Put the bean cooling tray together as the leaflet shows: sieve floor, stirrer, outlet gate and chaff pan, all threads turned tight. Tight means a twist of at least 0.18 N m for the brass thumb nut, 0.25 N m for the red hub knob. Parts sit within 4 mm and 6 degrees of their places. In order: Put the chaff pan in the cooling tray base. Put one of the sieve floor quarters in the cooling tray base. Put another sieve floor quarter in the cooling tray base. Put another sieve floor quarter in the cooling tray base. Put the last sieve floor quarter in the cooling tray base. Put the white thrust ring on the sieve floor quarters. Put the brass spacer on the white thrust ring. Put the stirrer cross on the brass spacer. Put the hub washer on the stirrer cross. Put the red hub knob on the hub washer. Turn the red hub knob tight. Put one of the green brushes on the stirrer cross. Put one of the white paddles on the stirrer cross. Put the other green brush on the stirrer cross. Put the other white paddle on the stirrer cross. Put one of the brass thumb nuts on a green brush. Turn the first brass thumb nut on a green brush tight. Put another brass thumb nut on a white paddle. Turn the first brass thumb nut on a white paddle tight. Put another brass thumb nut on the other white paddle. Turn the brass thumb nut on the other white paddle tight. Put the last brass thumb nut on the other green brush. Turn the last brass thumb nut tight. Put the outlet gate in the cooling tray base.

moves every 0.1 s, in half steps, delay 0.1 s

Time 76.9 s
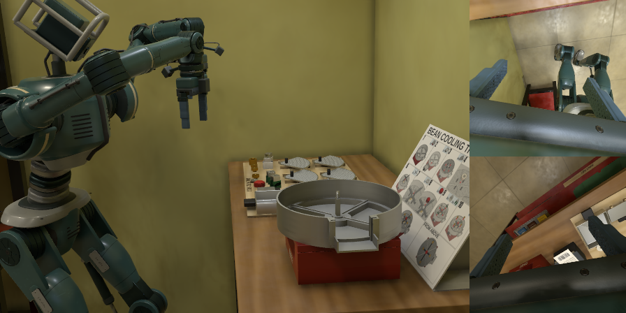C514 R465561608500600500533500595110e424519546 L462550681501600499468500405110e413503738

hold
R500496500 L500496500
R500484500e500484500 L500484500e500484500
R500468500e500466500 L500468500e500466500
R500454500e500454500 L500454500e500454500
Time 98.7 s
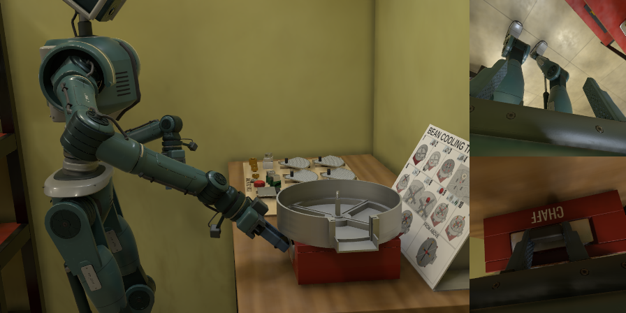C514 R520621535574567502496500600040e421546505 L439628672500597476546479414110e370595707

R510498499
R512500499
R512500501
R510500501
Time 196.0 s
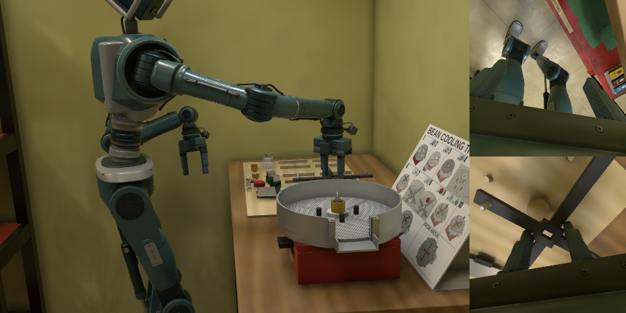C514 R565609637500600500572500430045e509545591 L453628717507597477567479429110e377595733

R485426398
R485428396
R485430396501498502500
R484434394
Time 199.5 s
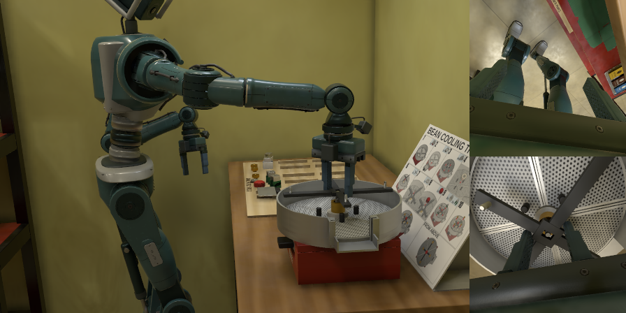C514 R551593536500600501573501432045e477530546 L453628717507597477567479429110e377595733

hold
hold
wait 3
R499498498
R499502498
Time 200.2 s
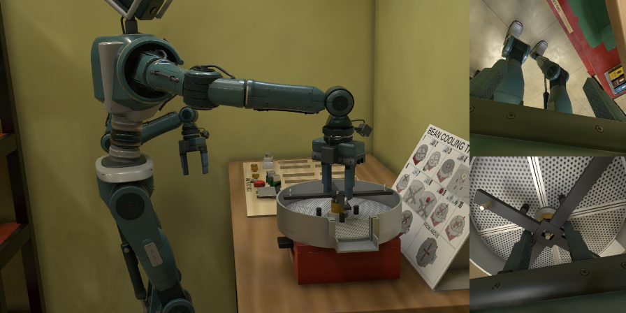C514 R551594537500600501573501432045e477530546 L453628717507597477567479429110e377595733

R497506499
R498508501
R500508500
R500508500
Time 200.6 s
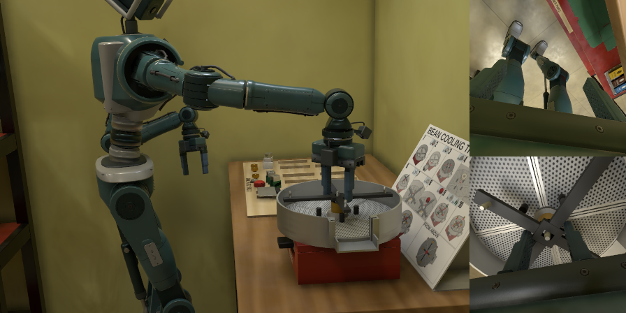C514 R551596536500600501573501432045e477530546 L453628717507597477567479429110e377595733

R500508500
R500508500
hold
R500506500500500500500
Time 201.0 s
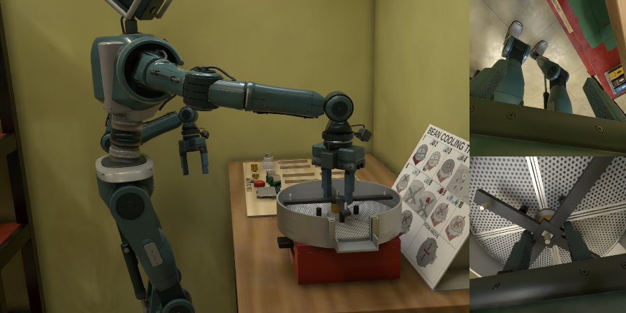C514 R551597536500600500573500432045e477531546 L453627717507597477567479429110e377595733

R500498500
hold
hold
hold
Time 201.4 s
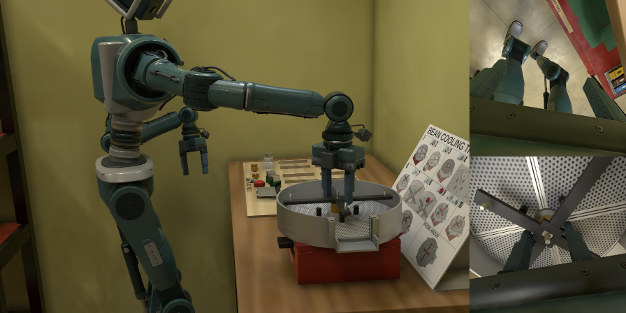C514 R551597536500600501573500432045e477530546 L453628717507597477567479429110e377595733

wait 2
R500502500500500500510
R500502500500500500509
hold
R498500501
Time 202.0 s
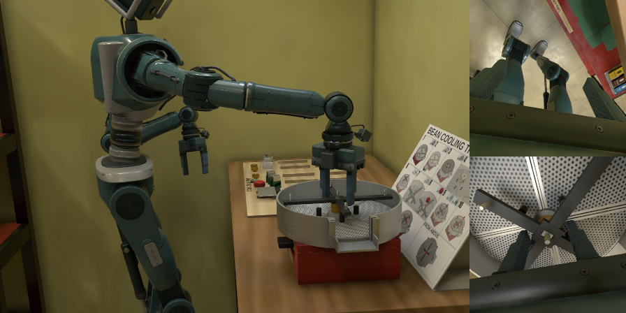C514 R551597536500600501573500432054e477531546 L453628717507597477567479429110e377595733

hold
hold
hold
R500478500
R499454503
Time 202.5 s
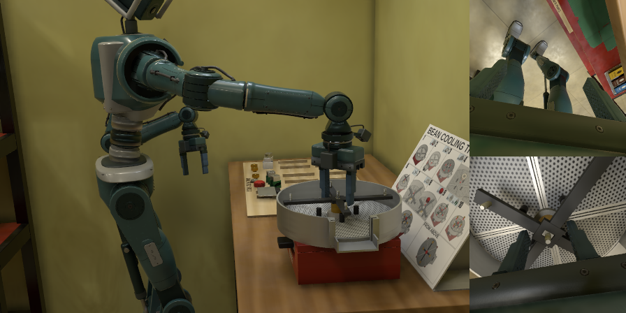C514 R550597536500600500573500432054e476530546 L453628717507597477567479429110e377595733

R494432524
R487430553500498500497
R476452587
R470482613500498500496
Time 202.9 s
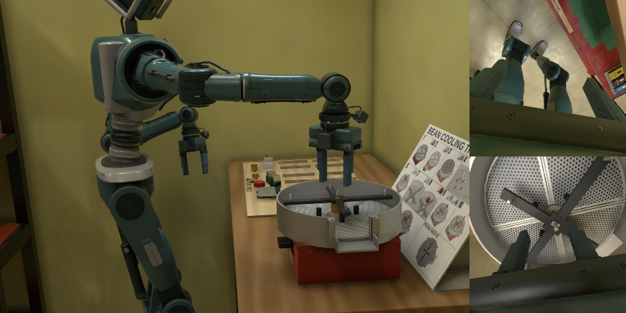C514 R548583547501600500574500433051e472527543 L453628717507597477567479429110e377595733

R466502625
R466508625501498502500
R467512627
R467512629
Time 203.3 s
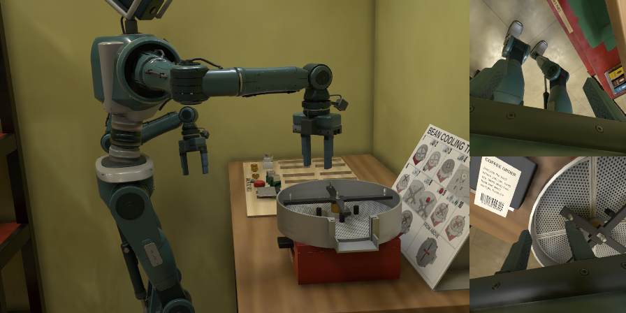C514 R541583569501600500575499434049e471527543 L453628717507597477567479429110e377595733

R466512630503498501500
R466512625503498501496
R466514625500498500500e545514527
R466516625500498500500
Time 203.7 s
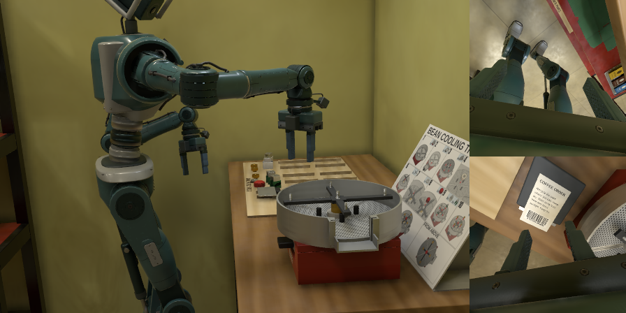C514 R533586599500600500576500434045e479530547 L453627717507597477567479429110e377595733

R467516627
R466520625
R467522623500498500500
R466524625500498500497
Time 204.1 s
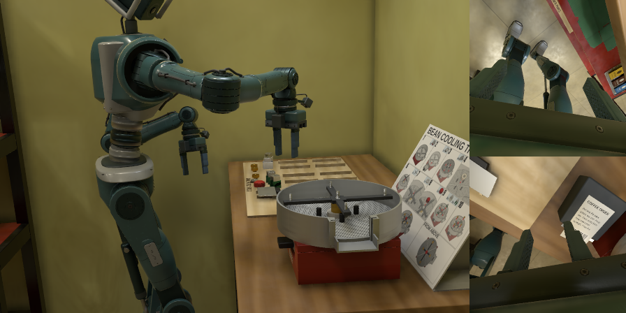C514 R526590626500600500576500435045e492536559 L453628717507597477567479429110e377595733

R465526624
R465528624503498501496
R467528623
R469528622500498500500
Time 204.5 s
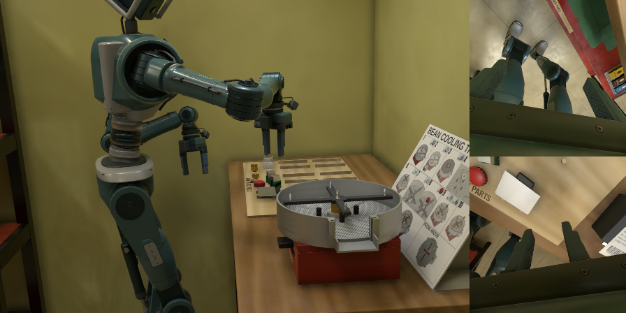C514 R518596652500600500577500436041e504544578 L453628717507597477567479429110e377595733

R467530623e536528613
R465530624502498499500e527522612
R468528620502498499500e517522614
R469532616502498499496
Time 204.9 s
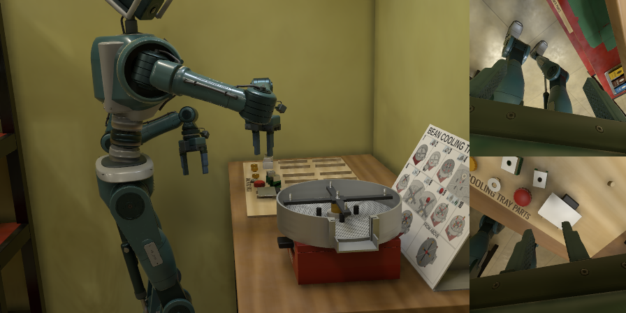C514 R512601674499600500578500437041e510550602 L453628717507597477567479429110e377595733

R470540604
R476548587502498499500
R485552555
R492550529
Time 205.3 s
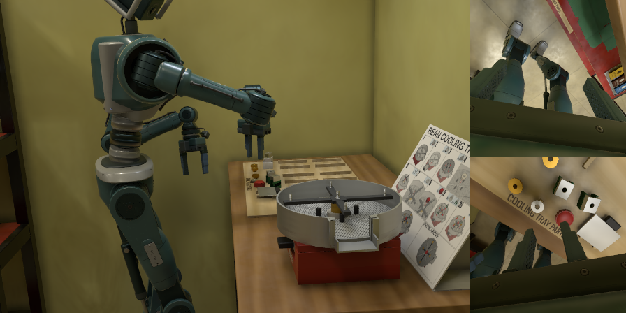C514 R506611696500600500579500438037e508555620 L453628717507597477567479429110e378595733

R497530510
hold
R502500499500500500500
hold
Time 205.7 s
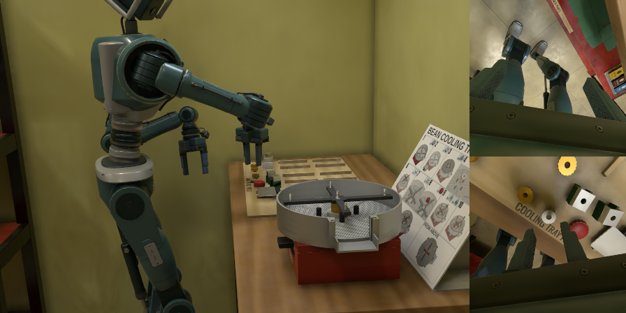C514 R506615697500600500579500438037e507557622 L453627717507597477567479429110e378595733

hold
R500518500
R502536499
R501546497
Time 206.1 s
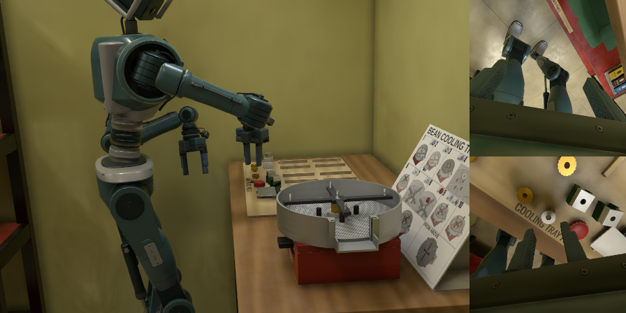C514 R506618697500600500578500438037e506558622 L453628717507597477567479429110e377595733

R499546498
R500544500
R500536500
R500522500
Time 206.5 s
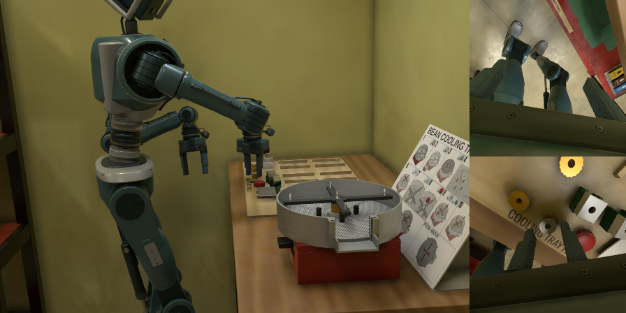C514 R506627697500600500578500438037e504562622 L453628717507597477567479429110e377595733

hold
hold
R500500500500500500478
hold
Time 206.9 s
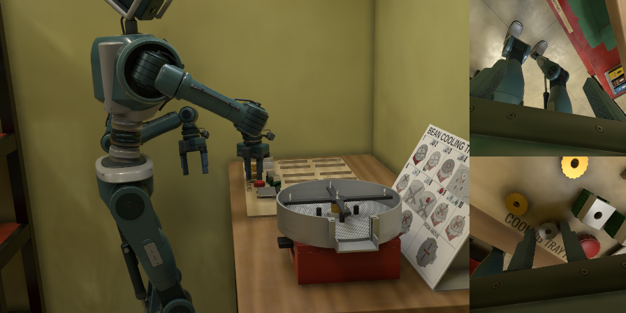C514 R506629697500600500578500438035e504562623 L453628717507597477567479429110e377595733

hold
hold
hold
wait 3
R499478498
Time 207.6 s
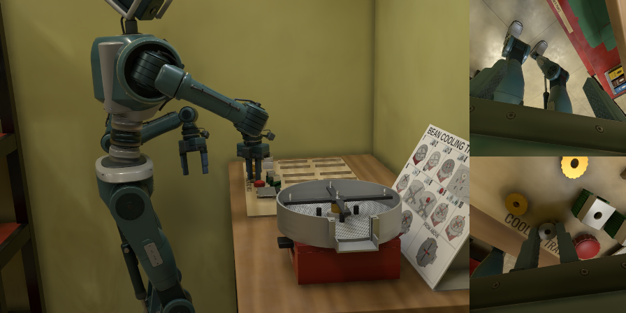C514 R506629697500600500578500438024e504562623 L453628717507597477567479429110e377595733

R503456490
R511438463
R519434430500502500500
R528442403
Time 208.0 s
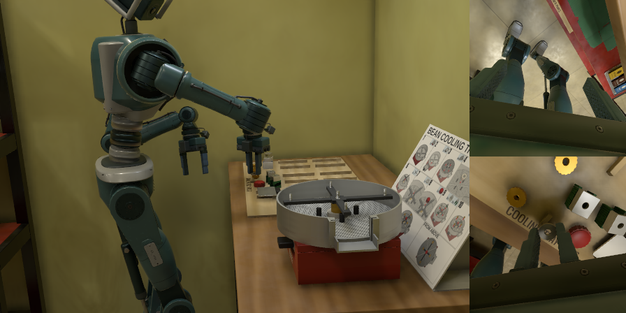C514 R508617690500600501578500438024e508557614 L453628717507597477567479429110e377595733

R530456387498502501500
R533468382
R534472379498502501500
R534472379
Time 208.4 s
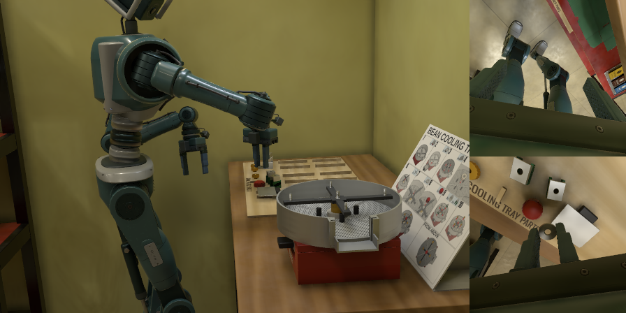C514 R514610669500600500578500437024e507551590 L453628717507597477567479429110e377595733

R532472380
R532472380498502501500
R534470379
R534470379500502500500
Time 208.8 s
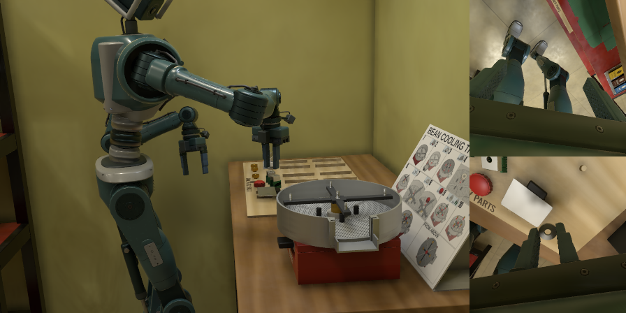C514 R522603640500600500577500436024e498543568 L453628717507597477567479429110e377595733

R533472382500502500500
R533472382
R533472382498502501500
R533472382
